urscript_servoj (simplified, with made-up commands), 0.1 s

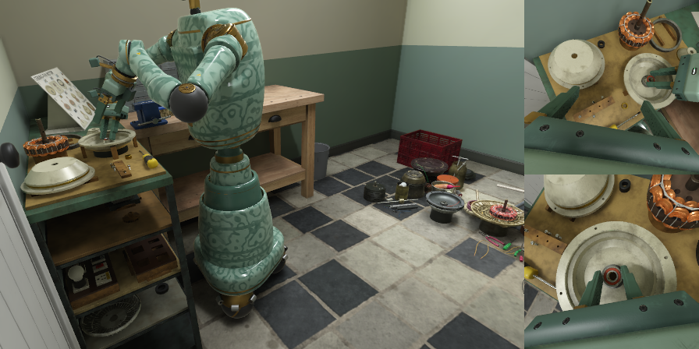R joints 73 39 -86 123 67 -81 -110, 452 -59 894, 40 34 -85, 66 -76 0, 33. L joints 65 46 -55 137 89 -105 -105, 441 117 1011, 47 -34 -82, -59 -81 1, 110. Torso joints 310. Base. Camera 502 1223 1237, -43 -80 -42, -87 49 -5
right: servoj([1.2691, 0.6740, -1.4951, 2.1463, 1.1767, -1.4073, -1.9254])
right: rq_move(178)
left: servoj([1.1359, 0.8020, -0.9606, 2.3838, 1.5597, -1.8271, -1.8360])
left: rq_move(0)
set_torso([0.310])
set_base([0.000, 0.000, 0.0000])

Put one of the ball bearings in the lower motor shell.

right: servoj([1.2573, 0.6725, -1.4990, 2.1374, 1.1590, -1.3960, -1.9321])
right: rq_move(201)
set_base([0.000, 0.000, -0.0002])
